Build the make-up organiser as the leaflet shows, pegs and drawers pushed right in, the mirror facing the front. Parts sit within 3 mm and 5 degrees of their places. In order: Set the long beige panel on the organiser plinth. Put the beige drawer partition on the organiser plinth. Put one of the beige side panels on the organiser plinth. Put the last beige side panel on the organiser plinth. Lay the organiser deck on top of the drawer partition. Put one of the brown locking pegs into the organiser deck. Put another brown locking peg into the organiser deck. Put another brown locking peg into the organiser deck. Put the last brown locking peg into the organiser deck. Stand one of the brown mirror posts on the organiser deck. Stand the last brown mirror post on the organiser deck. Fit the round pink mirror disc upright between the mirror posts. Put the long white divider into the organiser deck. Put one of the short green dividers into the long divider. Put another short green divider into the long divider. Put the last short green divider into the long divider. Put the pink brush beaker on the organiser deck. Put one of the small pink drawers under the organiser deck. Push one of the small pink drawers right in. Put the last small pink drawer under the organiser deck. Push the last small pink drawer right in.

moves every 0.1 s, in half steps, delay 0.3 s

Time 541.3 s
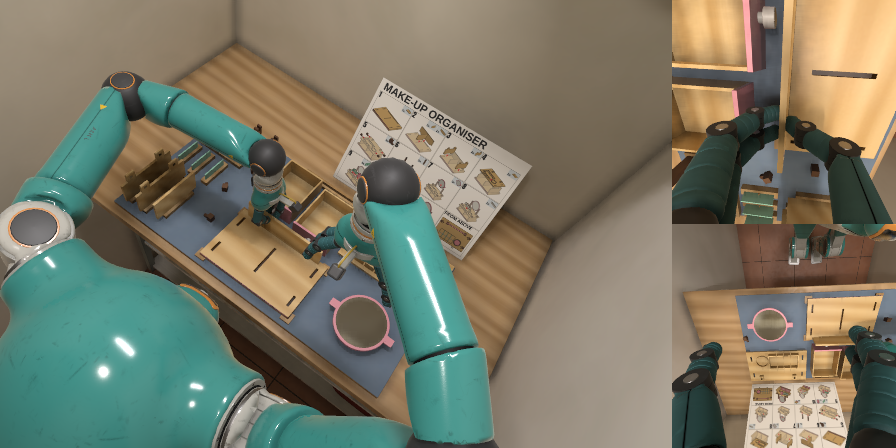C557 R532667331500600500416500555126t500425646i512574647m488574647e546618258 L498737397506600506445509417000t500508645i512491646m488491646e425676420

L500506500
L500512500t500479488i500518491m500518491
Lt500493497i500506498m500506498
L500502500t500501500i500499500m500499500
Lt500502500i500498500m500498500
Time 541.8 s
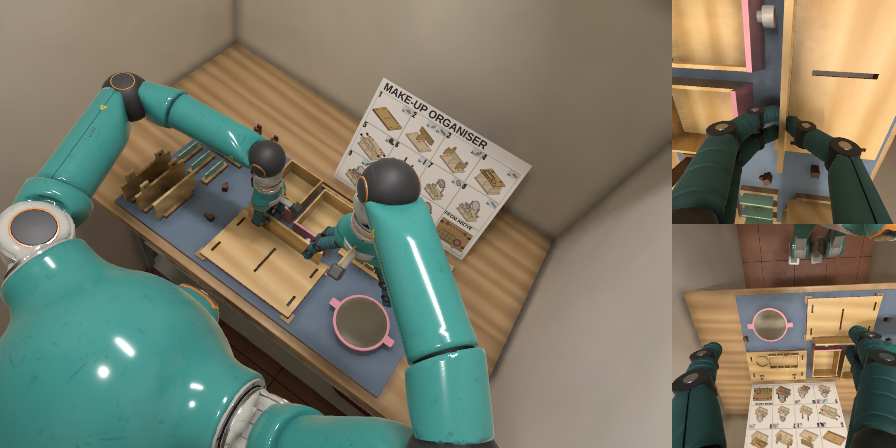C557 R532667331500600500416500555126t500425646i512574647m488574647e546618258 L498738397506600506445508417000t500508645i512491646m488491646e425677420

Lt500503500i500497500m500497500
Lt500504500i500496500m500496500
Lt500507500i500495500m500495500
Lt500505500i500497500m500497500
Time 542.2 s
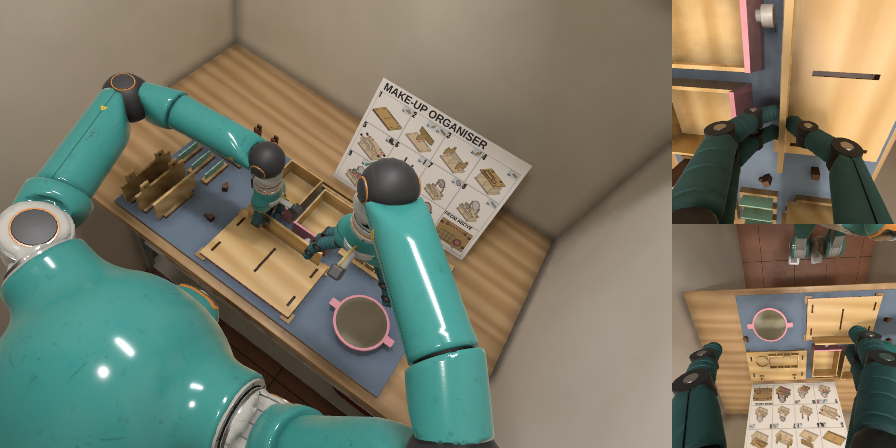C557 R532667331500600500416500555126t500425646i512574647m488574647e546618258 L498738397506600506445509417004t500510645i512489646m488489646e425677420

Li500498500
hold
L500496500
L500482500m500499500
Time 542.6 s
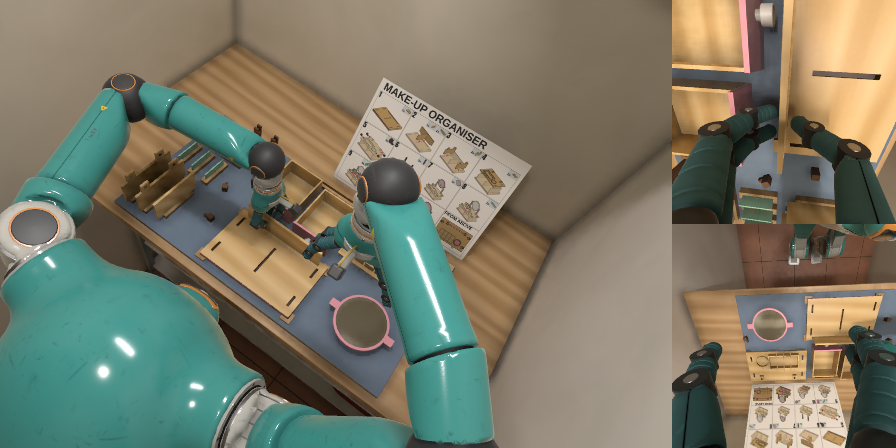C557 R532667331500600500416500555126t500425646i512574647m488574647e546618258 L498738397506600506445509417015t500516645i512485646m488485646e425678420

L500466500e501474498
L500450500t500501500
L500444500
L501448498
L501462498
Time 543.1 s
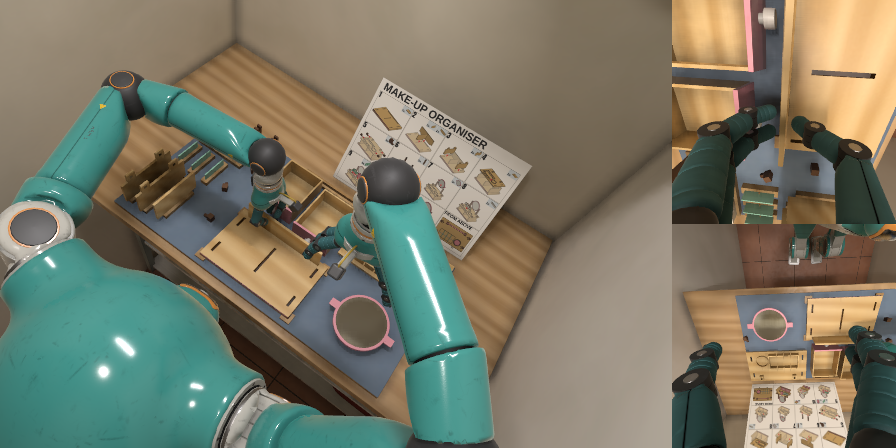C557 R532667331500600500416500555126t500425646i512574647m488574647e546618258 L498735397506600506445509417015t500516645i512484646m488484646e425675420

L500480500
hold
hold
hold
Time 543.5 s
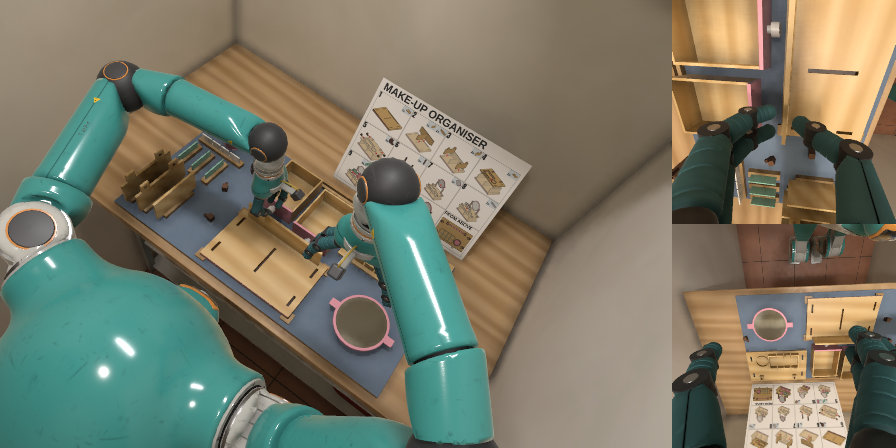C557 R532667331500600500416500555126t500425646i512574647m488574647e546618258 L498724397506600506445509417016t500517645i512484646m488484646e425669419

B499503500
B497509499
B495516499
B493523499
B491528499
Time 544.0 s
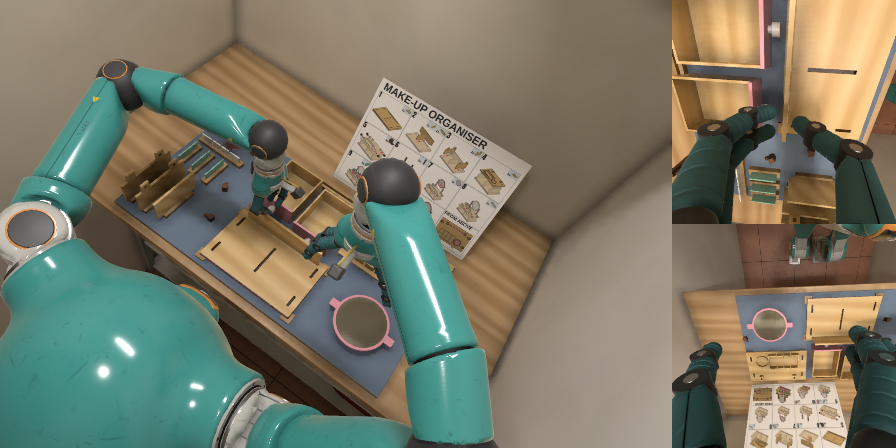C557 R532668331500600500416500555126t500425646i512574647m488574647e546618258 L498724397506600506445509417016t500517645i512484646m488484646e425669420

B490531498
B489533498
B489534498
B489535498
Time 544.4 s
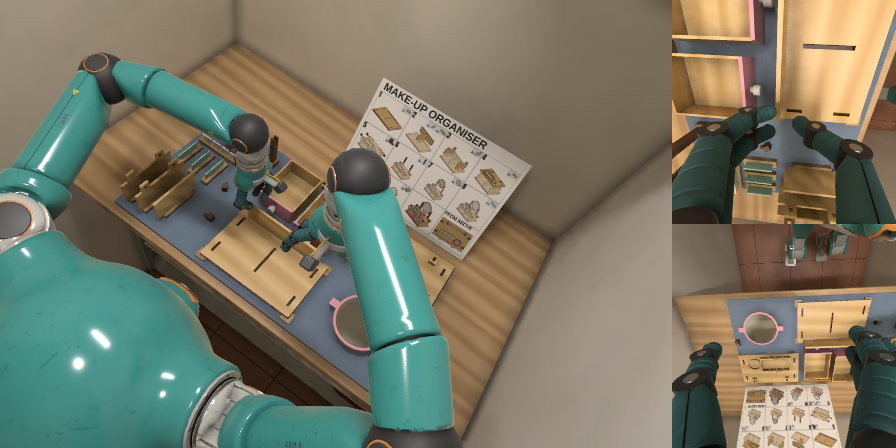C557 R521667334500600500416500555126t500425646i512574647m488574647e536618260 L488724400506600506444509417016t500517645i512484646m488484646e416669422

B489533498
B490530498
B492526498
B493521499
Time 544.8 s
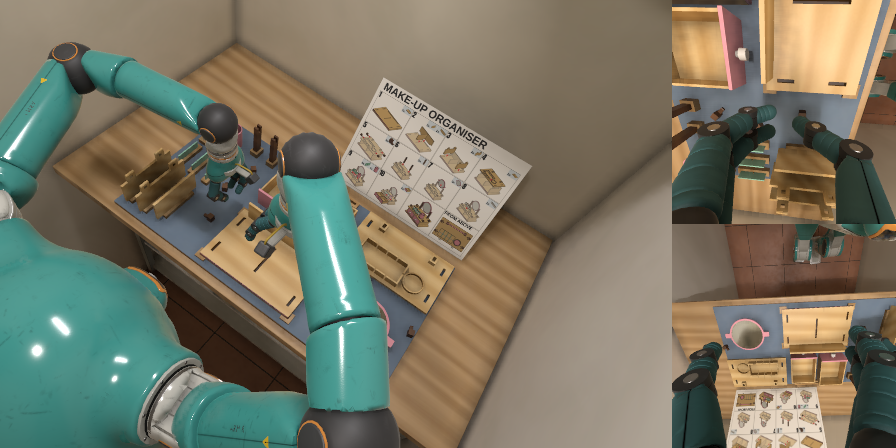C557 R506667338500600500417500556126t500425646i512574647m488574647e521618264 L473724404506600506444509418016t500517645i512484646m488484646e402669426

B495515499
B497509499
hold
L504500500
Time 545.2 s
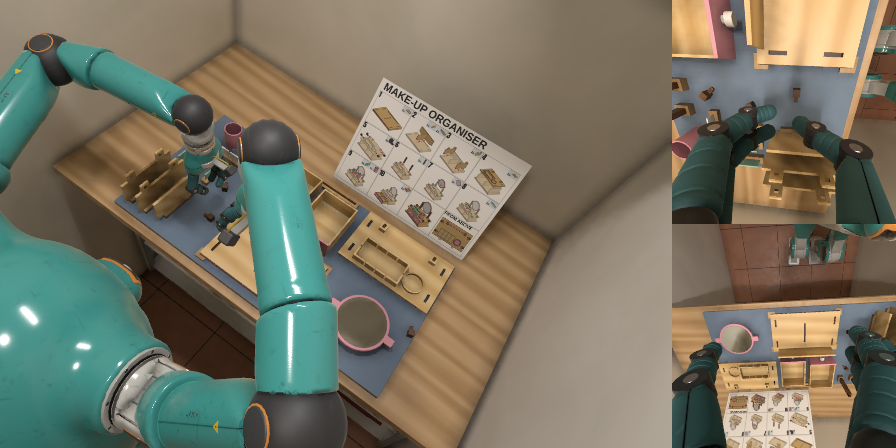C557 R495667340500600500417500556126t500425646i512574647m488574647e509618266 L463724407506600506443509418016t500517645i512484646m488484646e391669430

hold
hold
hold
hold
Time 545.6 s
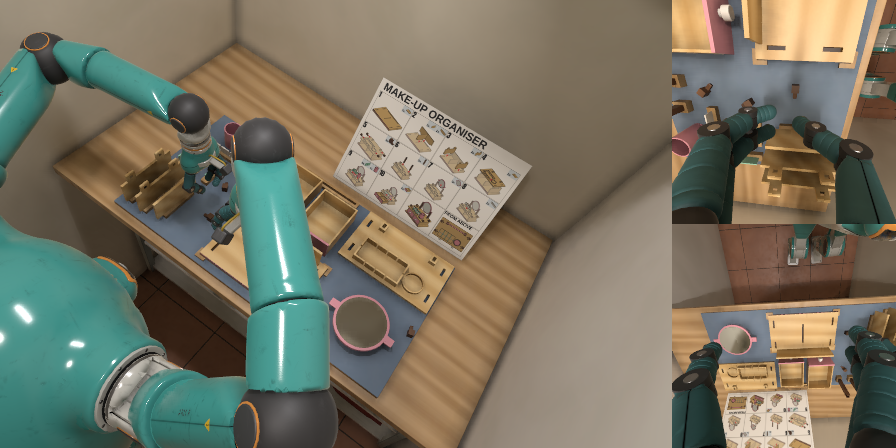C557 R494668340500600500417500556126t500425646i512574647m488574647e507618267 L462724407506600506443509418016t500517645i512484646m488484646e389669430

L500500500
hold
hold
L505494522499500502500
L510488549496500505500
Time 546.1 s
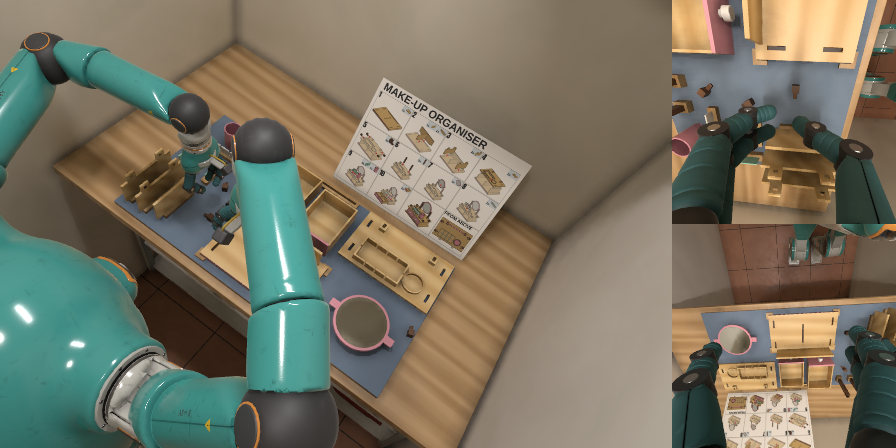C557 R494667340500600500417500556126t500425646i512574647m488574647e507618267 L462723407506600506443509418016t500517645i512484646m488484646e389669430

L517482572492500507500
L519480582492500507500
L515482571495500506500
L511488552497500505500
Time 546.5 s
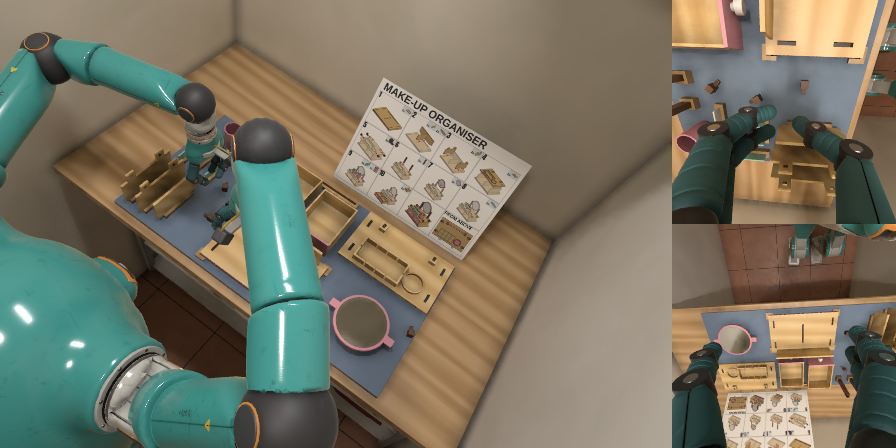C557 R494667340500600500417500556126t500425646i512574647m488574647e507618267 L463722414504600504443505418016t500517645i512484646m488484646e389669430

L507494528
hold
L499498502
hold
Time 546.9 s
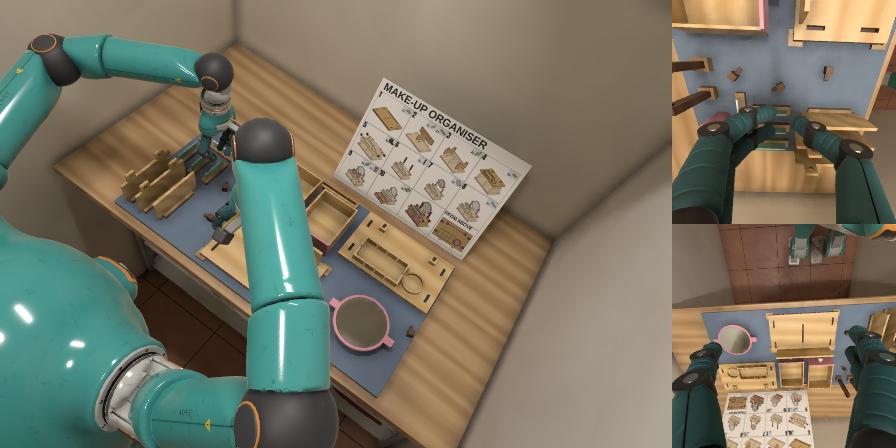C557 R494667340500600500417500556126t500425646i512574647m488574647e507618267 L466719427499600500443499418016t500517645i512484646m488484646e392669430

L500500500
hold
hold
L503502499
hold
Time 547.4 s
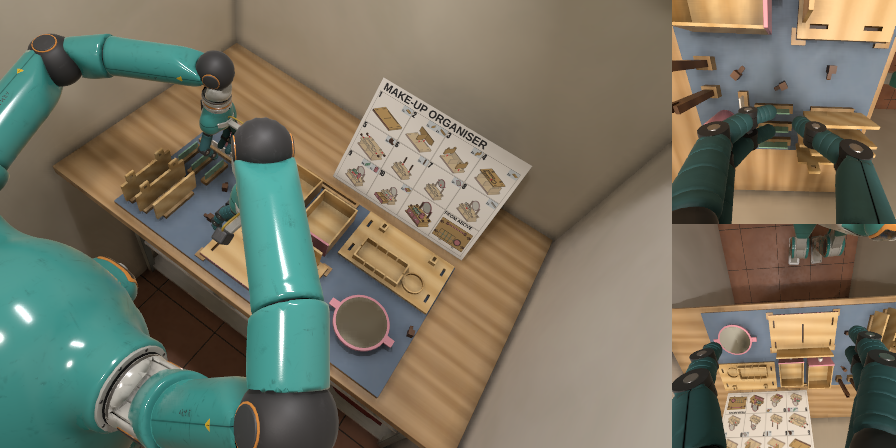C557 R494667340500600500417500556126t500425646i512574647m488574647e507618267 L466718428499600500443500418016t500517645i512484646m488484646e392668429

L500500500
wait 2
B500502500
B500507500
B500513500
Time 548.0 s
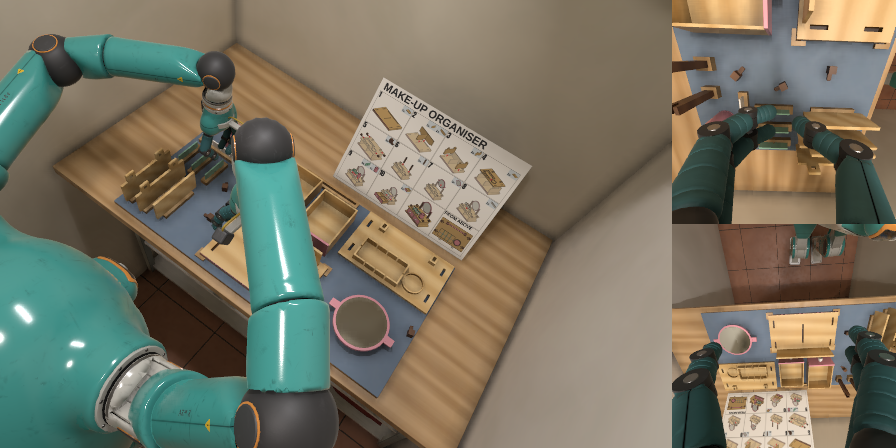C557 R494667340500600500417500556126t500425646i512574647m488574647e507618267 L466719427499600500443500418016t500517645i512484646m488484646e393669429

B500513500
hold
hold
hold
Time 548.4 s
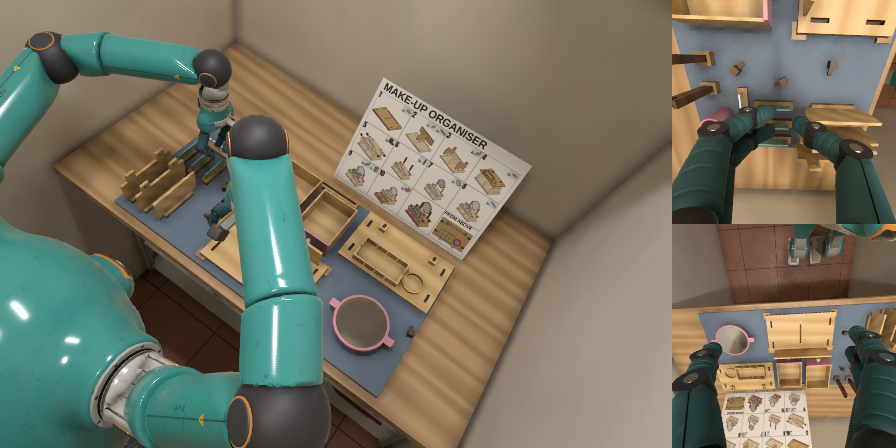C557 R491668342500600500417500556126t500425646i512574647m488574647e505618268 L464718429499600500443500418016t500517645i512484646m488484646e390669431

hold
hold
hold
hold
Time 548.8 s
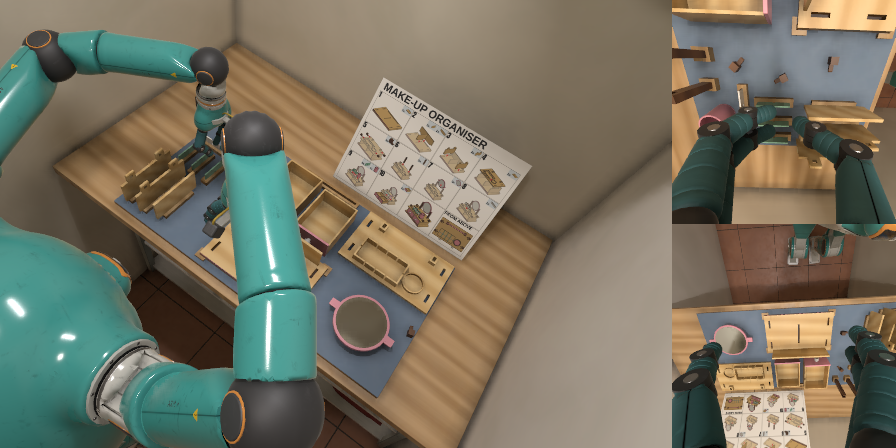C557 R491668343500600500417500556126t500425646i512574647m488574647e503618269 L463718430499600500443500418016t500517645i512484646m488484646e389669432

hold
hold
hold
hold
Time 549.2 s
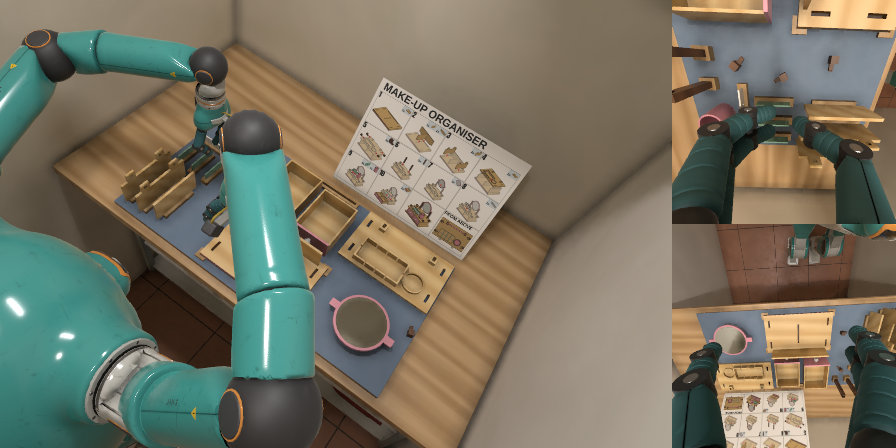C557 R491667343500600500417500556126t500425646i512574647m488574647e503618269 L463718430499600500443500418016t500517645i512484646m488484646e389669432

B499495500
B498489501
B498486502
B499489501
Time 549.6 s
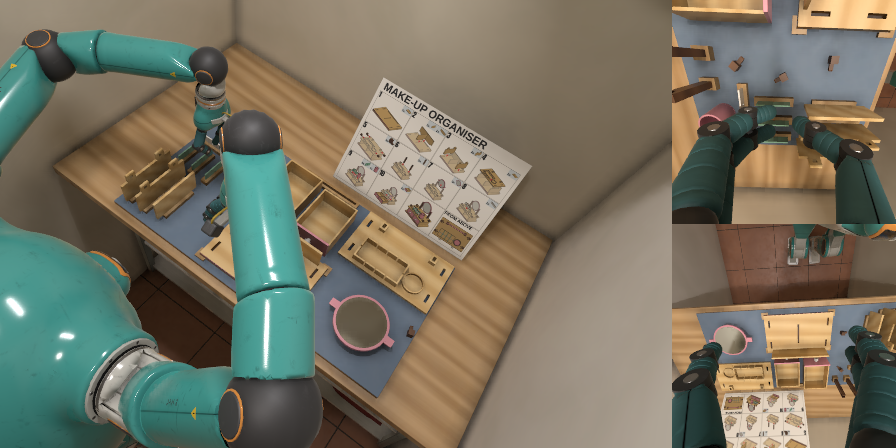C557 R491667343500600500417500556126t500425646i512574647m488574647e503618269 L463718430499600500443500418016t500517645i512484646m488484646e389669432

hold
hold
hold
hold
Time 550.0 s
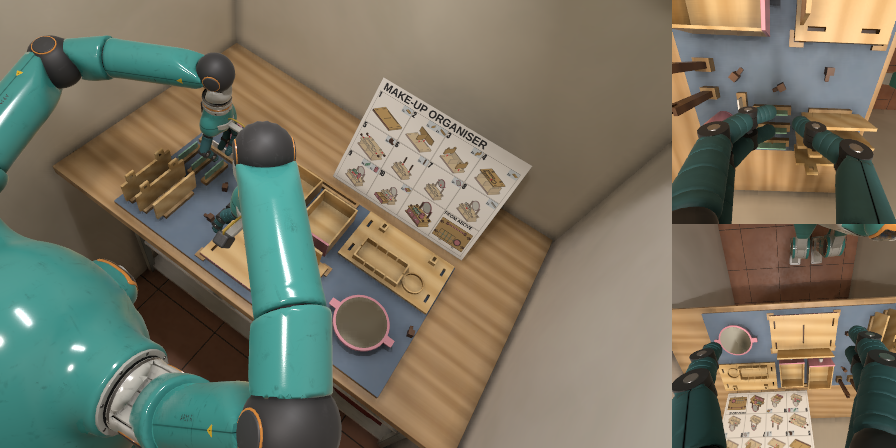C557 R495668339500600501417500556126t500425646i512574647m488574647e507618266 L467718426499600501443500418016t500517645i512484646m488484646e392669429

hold
hold
hold
hold
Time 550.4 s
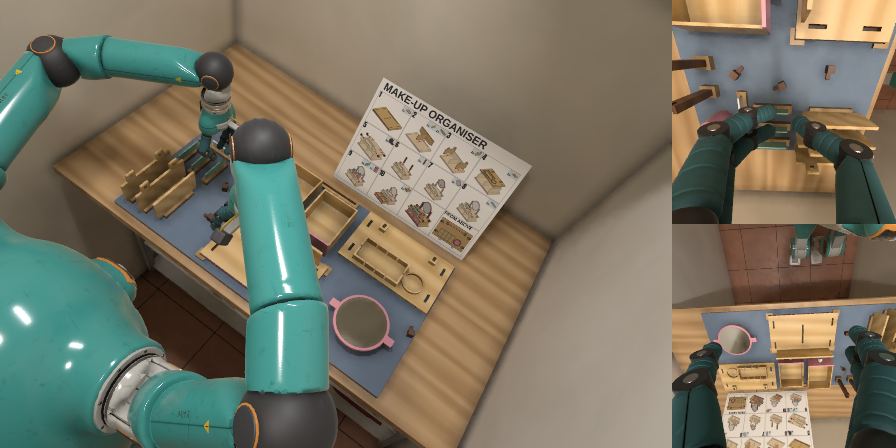C557 R494667340500600500417500556126t500425646i512574647m488574647e507618267 L466718427499600500443500418016t500517645i512484646m488484646e392669429

hold
hold
Rt500505500i500495500m500495500 L494490517500490500500
Rt500509500i500491500m500491500 L487476538500478500500
